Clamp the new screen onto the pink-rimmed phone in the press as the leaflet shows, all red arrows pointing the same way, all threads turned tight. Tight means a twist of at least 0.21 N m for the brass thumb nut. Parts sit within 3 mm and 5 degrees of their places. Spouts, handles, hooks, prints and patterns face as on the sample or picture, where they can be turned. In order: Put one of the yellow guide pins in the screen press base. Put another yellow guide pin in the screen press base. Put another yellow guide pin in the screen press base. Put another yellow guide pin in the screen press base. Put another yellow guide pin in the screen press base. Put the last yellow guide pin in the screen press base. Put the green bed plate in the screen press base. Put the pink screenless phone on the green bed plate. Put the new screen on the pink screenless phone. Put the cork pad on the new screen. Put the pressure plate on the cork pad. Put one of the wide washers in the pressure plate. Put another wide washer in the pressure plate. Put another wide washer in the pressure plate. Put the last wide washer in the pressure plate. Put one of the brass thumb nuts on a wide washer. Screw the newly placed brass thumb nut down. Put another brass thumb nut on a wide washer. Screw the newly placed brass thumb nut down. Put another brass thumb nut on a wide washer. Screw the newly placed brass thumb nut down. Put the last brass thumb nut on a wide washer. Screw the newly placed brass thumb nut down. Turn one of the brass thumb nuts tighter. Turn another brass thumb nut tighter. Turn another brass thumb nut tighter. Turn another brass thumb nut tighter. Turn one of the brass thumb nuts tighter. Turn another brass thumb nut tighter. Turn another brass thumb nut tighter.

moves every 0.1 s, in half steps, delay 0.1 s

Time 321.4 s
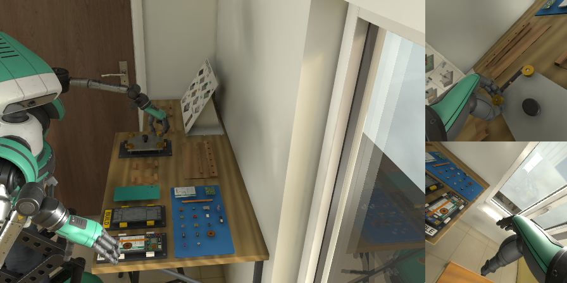C529 R433683430500600499599500513096t515488623i521606624m504606625r487607622l472604602e360701416 L445715653500600500400500507018t517470624i524438625m506437625r490457556l478459551e337654656

L500498504500508500500
L500498504500506500500
L500498504500506500500
L500498504500508498500t492475490i498512496
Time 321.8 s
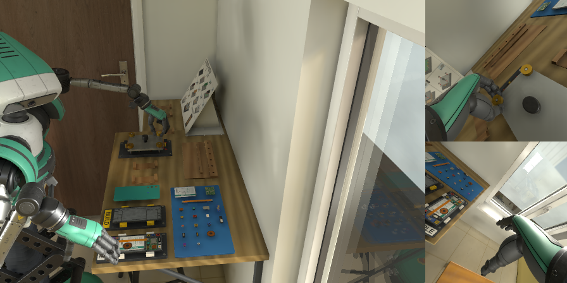C529 R433683430500600499599500513096t515488623i521606624m504606625r487607622l472604602e360701416 L445715653499600500401499511018t517470624i524438625m506437625r490457556l478459551e338654656

L500498504500514498500
L500498504502518500500
L500498504502516500500
L500498504500510500500
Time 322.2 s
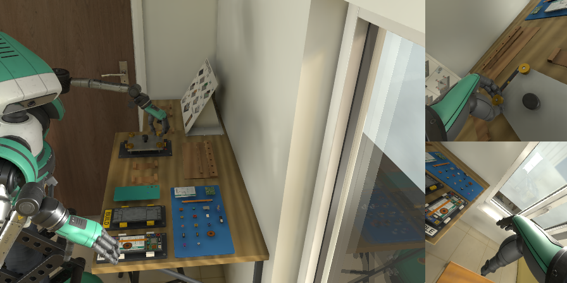C529 R433683430500600499599500513096t515488623i521606624m504606625r487607622l472604602e360701416 L445715653500600500402500519018t517470624i524438625m506437625r490457556l478459551e338655656

L500498504500508500500
L500498504500508500500t491475490
L500498504500508500500
L500498504500508500500
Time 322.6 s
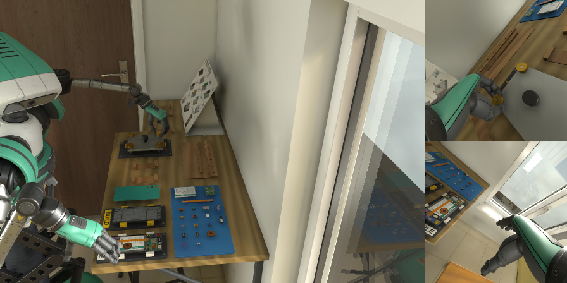C529 R433683430500600499599500513096t515488623i521606624m504606625r487607622l472604602e360701416 L445715653500600500403500525018t517470624i524437625m506437625r490457556l478459551e339655656

hold
hold
L500498504502510500500
L500498504502516498500
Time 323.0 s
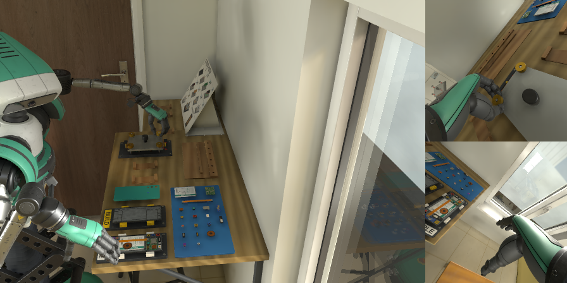C529 R434683430500600499599500513096t515488623i521606624m504606625r487607622l472604602e360701416 L445715653500600499404500527018t517470624i524437625m506437625r490457556l478459551e339655657

L500498504500520498500
L500498504500522500500t490475490m500512495
L500498506500522500500
L500498504500520500500
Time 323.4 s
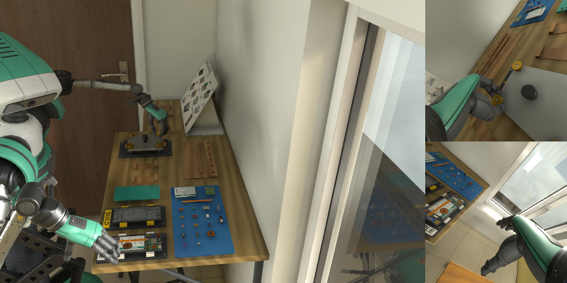C529 R433683430500600499599500513096t515488623i521606624m504606625r487607622l472604602e360701416 L445715653500600500408500539018t516470624i524437625m506436625r490457556l478459551e341657657

L500498504500520500500
L500498506502520500500
L500498506502522500500
L500498506500522500500
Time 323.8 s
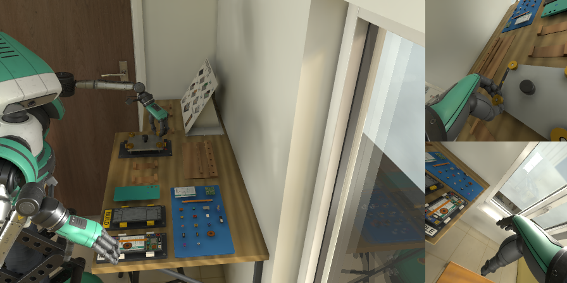C529 R433683430500600499599500513096t515488623i521606624m504606625r487607622l472604602e360701416 L445715653500600500414500551018t516470624i524437625m506436625r490457556l478459551e343658657

L500498506500522500500
L500498504500520500500
L500498504500516500500
L500498504502512500500
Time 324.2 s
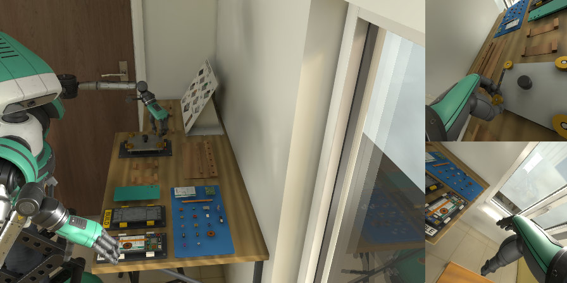C529 R433683430500600499599500513096t515488623i521606624m504606625r487607622l472604602e360701416 L445714653500600499422500563018t516469624i524437625m506436625r490457556l478459551e346661656

L500500502500496500500
hold
hold
L500500502
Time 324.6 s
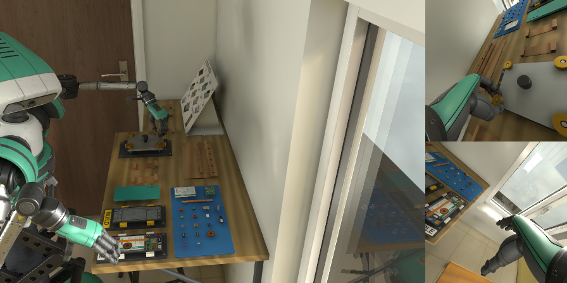C529 R433683430500600499599500513096t515488623i521606624m504606625r487607622l472604602e360701416 L445715653500600499422500562018t515469624i524437625m506436625r490457556l478459551e346661656

hold
L500500502500500500500
Lm500514494
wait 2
Lt495484494i498508497m500509496
Lt498496499i500502499m500502499
Lt500501500i500499500m500499500
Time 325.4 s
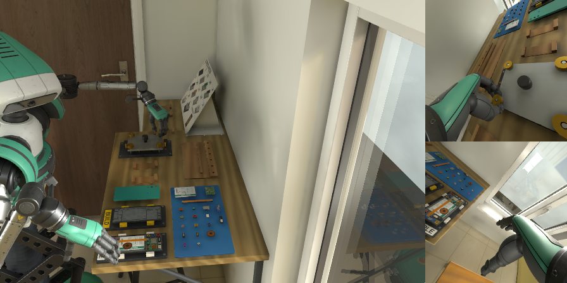C529 R433683430500600499599500513096t515488623i521606624m504606625r487607622l472604602e360701416 L445715653500600499421501562018t515470624i524437625m507435625r490457556l478459551e346661656

L500500500t499501500i500499500m500499500
Lt499502500i500499500m500498500
Lt499502500i500498500m500498500
Lt499507500i500493500m500494500r500501502l500501501
Lt499507500i499493500m500494500r500503503l501502505
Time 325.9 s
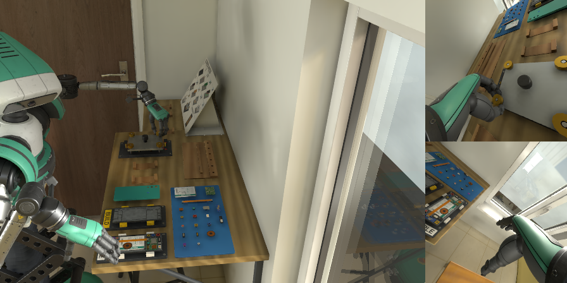C529 R433683430500600499599500513096t515488623i521606624m504606625r487607622l472604602e360701416 L445715654500600499422500562024t516472624i525434625m507433626r490457556l478459551e346661656

Lm499496500r500501505l500501504
Lt500502500r500501503l500501503
Lr500499505l501501504
Lr500501505l501501504
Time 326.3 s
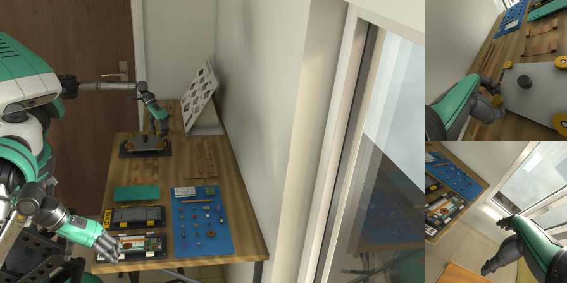C529 R433683430500600499599500513096t515488623i521606624m504606625r487607622l472604602e360701416 L445715654500600499422500562036t515479624i524427625m506427626r490459560l478460555e346661656

Lr500501505l501500504
hold
L500494500
L500482500
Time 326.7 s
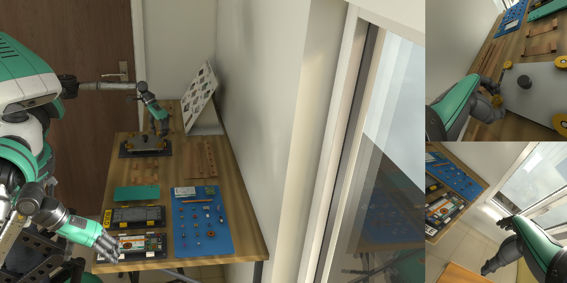C529 R433683430500600499599500513096t515488623i521606624m504606625r487607622l472604602e360701416 L445715653500600499422500562037t515479624i524427625m506427626r490460566l479461559e346661656

L500470498500494500500
L500470488500482500500
L503476476500470500500
L503484466500464500500
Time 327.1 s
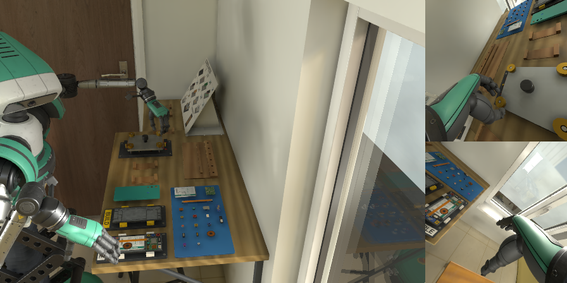C529 R434683430500600499599500513096t515488623i521606624m504606625r487607622l472604602e360701416 L445710653500600499419500558037t515479624i524427625m506427626r490460566l479461560e344659657

L506490462500462500500
L506494458500462500500
L506496458500462500500
L506498458500460500500
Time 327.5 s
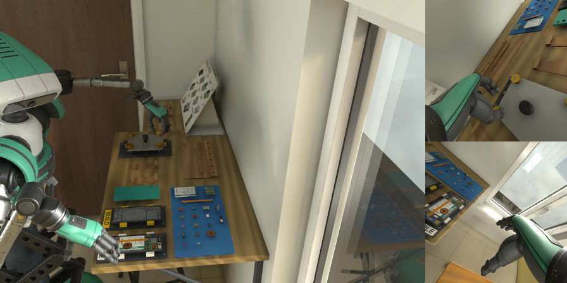C529 R433683430500600499599500513096t515488623i521606624m504606625r487607622l472604602e360701416 L446708645500600500406500534037t515479624i524427625m506427626r490460566l479461560e340656657

L506500460500460500500
L506502458498460498500
L506504458498462500500
L506506460500462500500
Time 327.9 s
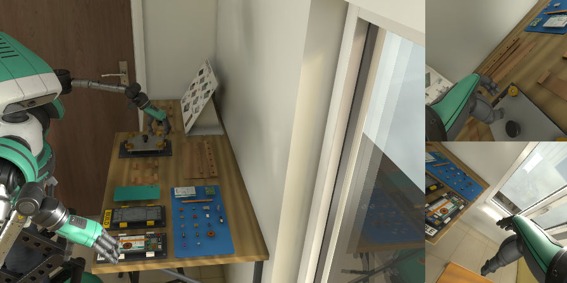C529 R433683430500600499599500513096t515488623i521606624m504606625r487607622l472604602e360701416 L447708637500600500400500506037t515479624i524427625m506427626r490460566l479461560e340655657

L508508462500462500500
L505516470500466500500
L503522478500476500500
L500528488500488502500
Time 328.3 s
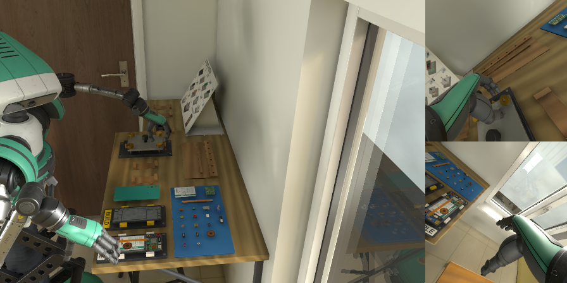C529 R433683430500600499599500513096t515488623i521606624m504606625r487607622l472604602e360701416 L449709629500600500402500480037t515479624i524427625m506427626r490460566l479461560e344660657

L500526496
L500516500
hold
hold
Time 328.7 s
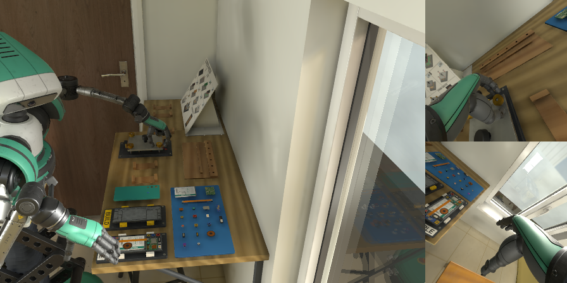C529 R433683430500600499599500513096t515488623i521606624m504606625r487607622l472604602e360701416 L449714628500600500403500475037t515479624i524427625m506427626r490460566l479461560e346662656

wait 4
L502500500t500496500i500504500m500505500
Lt500495500i500505500m500506500
L502500500i500505500m500506500
Lt500496500i500505500m500506500
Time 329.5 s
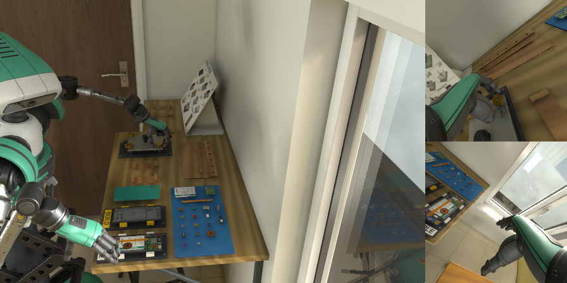C529 R433683430500600499599500513096t515488623i521606624m504606625r487607622l472604602e360701416 L449714628500600500403500475031t515476624i524430625m506431626r490460566l479461560e346662656

Lt500496500i500505500m500506500
Lt500496500i500505500m500506500
Lt500501500i500505500m500501499
Lt500498500i500501500m500502499
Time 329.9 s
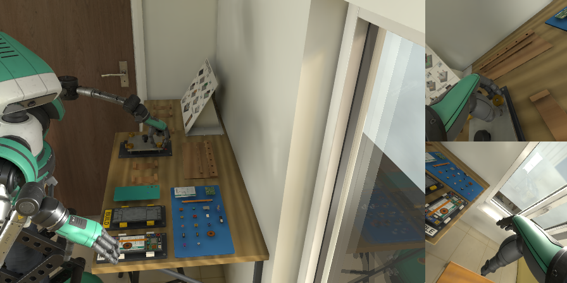C529 R433683430500600499599500513096t515488623i521606624m504606625r487607622l472604602e360701416 L449714628500600500403500475022t515474625i524436626m506437626r490460566l479461560e347662656

L500500500500510500500t501487497i499505498m500507497r500500499l500500499
L500500500500524500500t502476493i498509497m500511496r500500497l500500497
L500500500500536498500t503470489i498513495m500515494l501500497
L500498500500544498500r500500497
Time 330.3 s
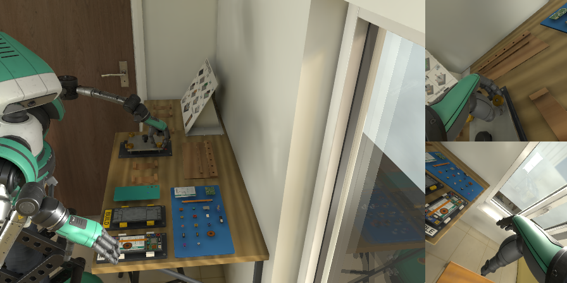C529 R433683430500600499599500513096t515488623i521606624m504606625r487607622l472604602e360702416 L449714628499600500402499482020t516473625i523437625m506438625r490460565l479461559e346661656

L500498500500548500500t501471489i498514495m499514494r500500497l501499498
L500498500500548500500t500472490l500500498
L500498498500548500500t499472490i498515495r500500497l500500498
L500498498500548498500t498475491i499514495m500510495r500500497l500500498
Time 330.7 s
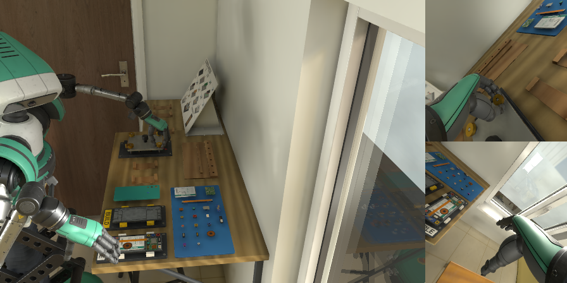C529 R434683430500600499599500513096t515488623i521606624m504606625r487607622l472604602e360702416 L449715628499600500401499515018t518471624i523436625m506440625r490460561l479460555e344660657

L500498500500548498500t498477492i499513496m500510496l500499498
L500498500500548500500t498480494i499511497m500508497r500499497l500499498
L500498500500548500500m500509496l500499498
L500498502502548500500
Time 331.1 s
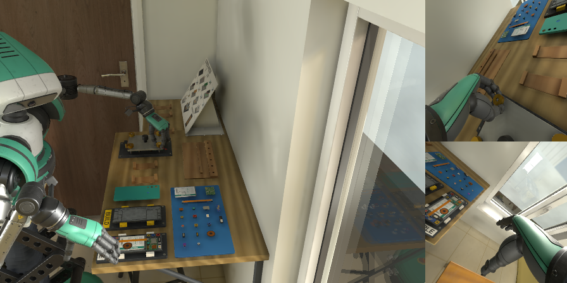C529 R433683430500600499599500513096t515488623i521606624m504606625r487607622l472604602e360701416 L449715628500600500412500548018t516471624i524437625m506439626r490460558l479460553e346662656

L498498502502548500500r499499499l500499499
L498500502500550500500e532516495
L498500502500550500500r500498499
L500498504502548500500t501479493m500511495
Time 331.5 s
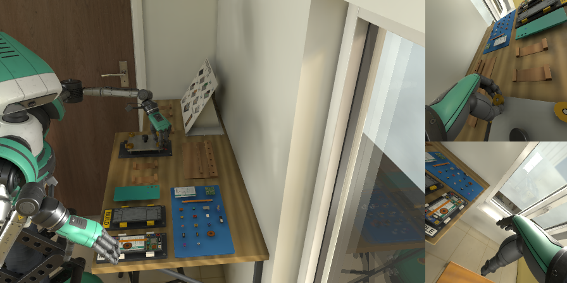C529 R434683430500600499599500513096t515488623i521606624m504606625r487607622l472604602e360702416 L449715628500600500434500575018t515471624i524437626m506438626r490459557l478459551e352666656

L500500504502548500500t501477491i497513495m500512494
L498500504502548500500t501480493i497512496m500511495
L498500504502548500500t501478492i497514495m499512495r499499500
L498500504502548502500t501475491i498516495m499514494
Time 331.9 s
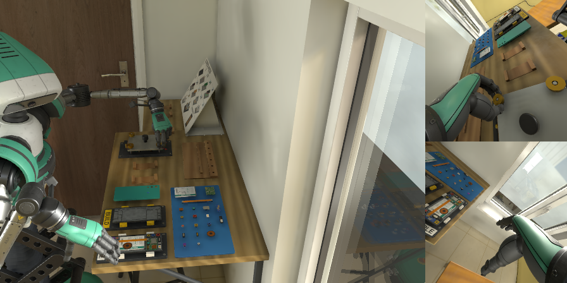C529 R434683430500600499599500513096t515488623i521606624m504606625r487607622l472604602e360702416 L449714628500600500464500593018t515470624i524436626m507438626r490457556l478458551e360670653

L498500504502548502500t501474490i498517494m499515493
L498500504502548500500
L498500504502548500500
L498500506502546502500
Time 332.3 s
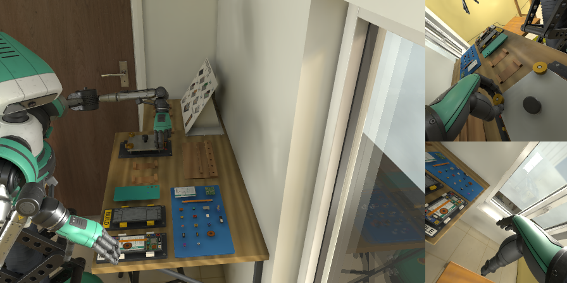C529 R434683430500600499599500513096t515488623i521606624m504606625r487607622l472604602e360702416 L449714627500600500498500600018t515470624i524436626m506438626r490457556l478458551e370673650

L498502506502548502500
L498502506502548500500
L498502506504548500500
L498502506504546500500e535484483
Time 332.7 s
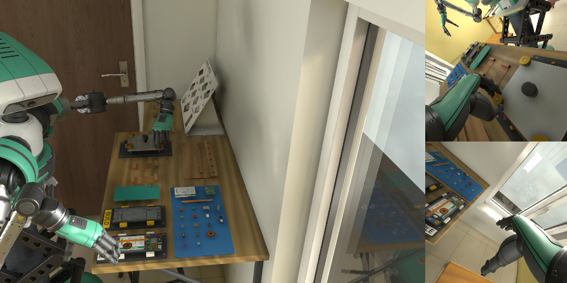C529 R434683430500600499599500513096t515488623i521606624m504606625r487607622l472604602e360702416 L449714627500600499533501595018t515470624i524436626m506438626r490457556l478458551e379674645

L498502506502540500500e526476489
L498502508502530500500
L498502508502516500500
hold
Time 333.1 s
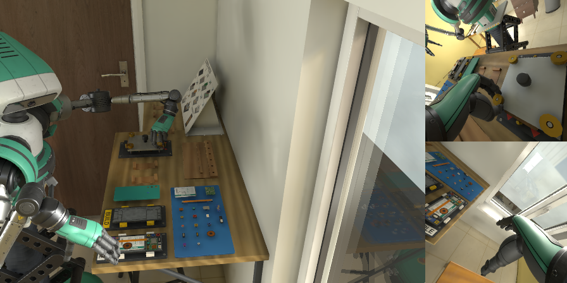C529 R434683430500600499599500513096t515488623i521606624m504606625r487607622l472604602e360701416 L449714627500600499558501581018t514470624i524436626m506438626r490457556l478458551e385671642

hold
L500500502500500500500
Lt504475490
hold
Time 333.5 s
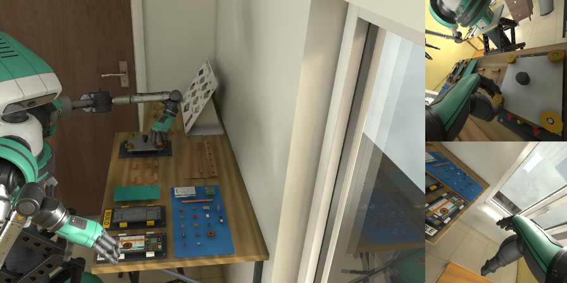C529 R434683430500600499599500513096t515488623i521606624m504606625r487607622l472604602e360701416 L449714627500600498560502580017t514470624i524436626m506438626r490457556l478458551e385671642

hold
L500500500500500500500
hold
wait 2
Lt503475491m500513494
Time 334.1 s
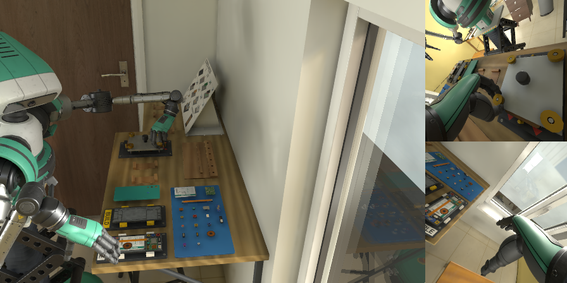C529 R433683430500600499599500513096t515488623i521606624m504606625r487607622l472604602e360701416 L449714627500600498561502579018t515470624i524437625m506439625r490457556l478458551e386671641

Lt501488497i498508498m500506498
Lt500501500i500499500m499500500
Lm499499500
Lt500501500i500498500m500499500
Lt500501500i500498500m500498500
Lt500503500i500497500m500497500
Lt500508500i500492500m500490499r500500503l500501503
Lt500506500i499491499m500492499r500502506
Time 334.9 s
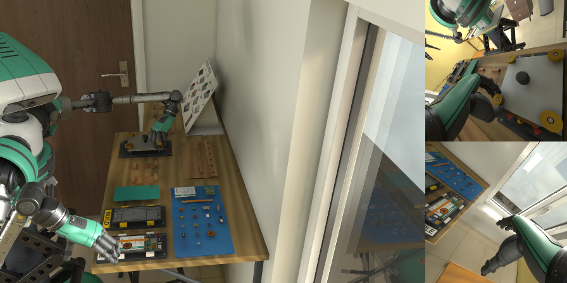C529 R433683430500600499599500513096t515488623i521606624m504606625r487607622l472604602e360701416 L449714627500600498561502580025t515474624i524433626m506435626r490457556l478458551e386671641

Lt500503500r501504505l501502506
Li499497500r500502505
Li500502500r500500503l500500503
Lr500499503l500500502
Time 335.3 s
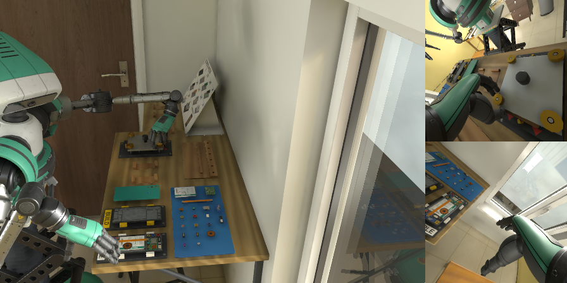C529 R433683430500600499599500513096t515488623i521606624m504606625r487607622l472604602e360701416 L449714627500600498561502580038t515479624i523425625m506427625r490460563l479461557e386671641

L498498502504486500500r500500502
L498500506506464500500e473488521
L498502508502440500500r500501501l501500501
L500500506500418500500i500500501
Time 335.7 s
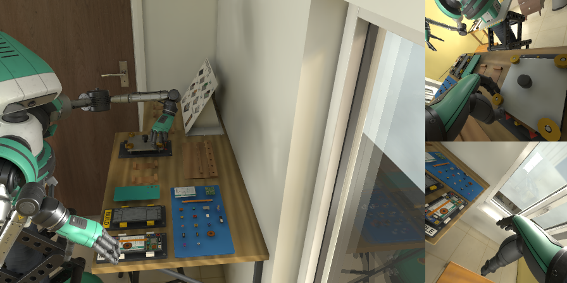C529 R434683430500600499599500513096t515488623i521606624m504606625r487607622l472604602e360701416 L449714628500600501546499589036t515479624i524427625m506427625r490460565l478461559e383670643

L498500502498408500500r500500501
L498498500498404500500
L500498500498404500500
L500498500498404498500
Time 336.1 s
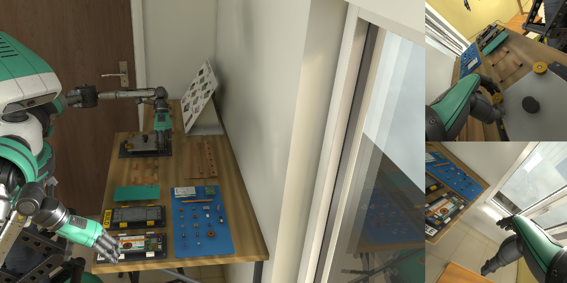C529 R434683430500600499599500513096t515488623i521606624m504606625r487607622l472604602e360701416 L449714628499600501483499598036t515479624i524427626m506427625r490460566l479461559e368669651

L500498500498404498500
L498498498500404498500
L498498498500404498500
L498498498498406498500
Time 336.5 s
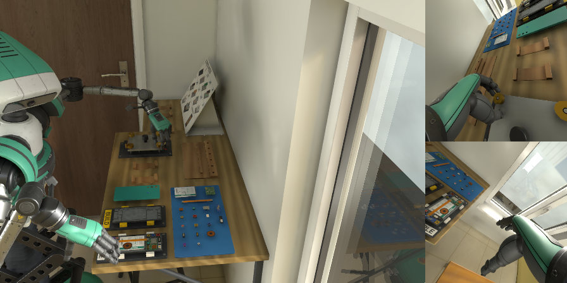C529 R433683430500600499599500513096t515488623i521606624m504606625r487607622l472604602e360701416 L449715628499600501424499564036t515479624i524427626m506427625r490460566l479460560e351663656

L498500498498410498500
L500500496498410500500
L500500498498408500500
L502500498498406500500
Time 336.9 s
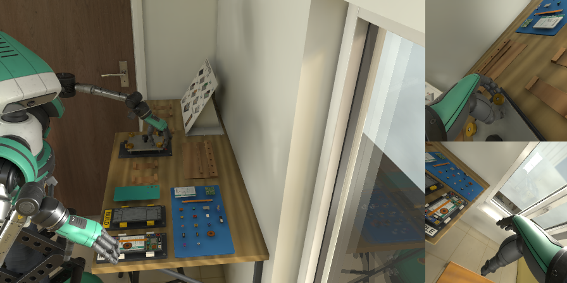C529 R433683430500600499599500513096t515488623i521606624m504606625r487607622l472604602e360701416 L449715628499600500400499504036t515479624i524427626m506427625r490460566l479460560e344659657

L502500500500404500500
L502500500500402500500e560534493
L500500500500418500500
L500500500502456500500
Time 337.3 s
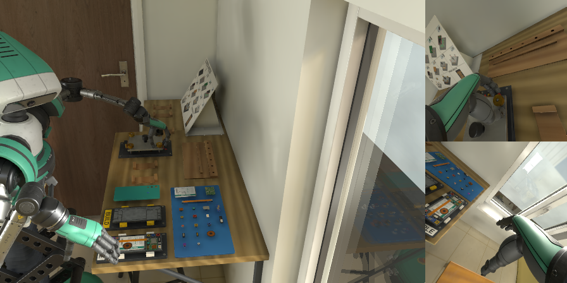C529 R433683430500600499599500513096t515488623i521606624m504606625r487607622l472604602e360701416 L449714628501600499420500441036t515479624i524427626m506427625r490460566l479460560e351664656

L500500502502486502500
hold
hold
hold
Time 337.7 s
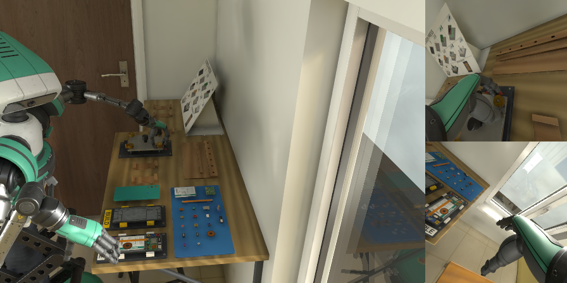C529 R433683430500600499599500513096t515488623i521606624m504606625r487607622l472604602e360701416 L449714628500600500427500431036t515479624i524427626m506427625r490460566l479460560e356666655

hold
L500500498t500495500i500506499m500505500
L498500496
L498500496i500506500
Lt500496500i500504500m500505500
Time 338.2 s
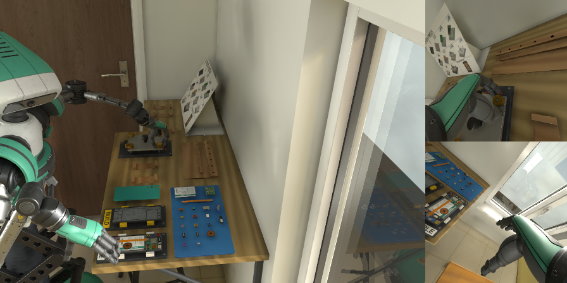C529 R433683430500600499599500513096t515488623i521606624m504606625r487607622l472604602e360701416 L449714628500600500427500432028t515475624i524432625m506432625r490460566l479460560e356666655

Lt500496500i500504500
Lt500496500i500505500m501505500
Lt500501500i499500500m501505500
L500500500500502500500t500499500i500501500m501500500
L500500498500512500500t501489497i499506498m499504498r500500499l500500499
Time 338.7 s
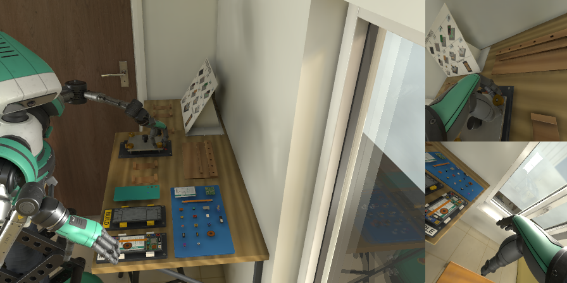C529 R433683430500600499599500513096t515488623i521606624m504606625r487607622l472604602e360701416 L449714628500600500427500431022t515473625i524435626m507436626r490460566l479460560e356666655

L498500498500524500500t502478493i499511497m499508496r500500497l500500497
L498500500500536500500m499509496
L500500500500544500500t501481494i498511496r500500497
L500498500500546500500r500500497l501500498
